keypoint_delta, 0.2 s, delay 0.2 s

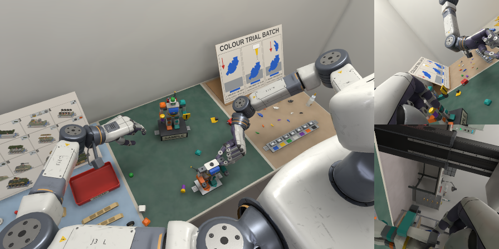R 167 810 469, -76 45 -47, 51 -5 -86, 5, tips 16 32 124, 16 59 125, 7 45 62, -10 43 56, -22 42 51. L -134 728 504, 41 87 29, -71 50 -50, 20, tips 15 -22 125, 15 -72 125, 6 -43 74, -10 -40 66, -21 -39 60. Base. Camera 960, 4 79 61, 100 -5 0

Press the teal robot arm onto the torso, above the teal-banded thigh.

R501501500496500508503499494t501494500i500506500m500500500r500500500l500500500 L501500500t500501500i500500500m500500500r500500500l499500500 B500500500
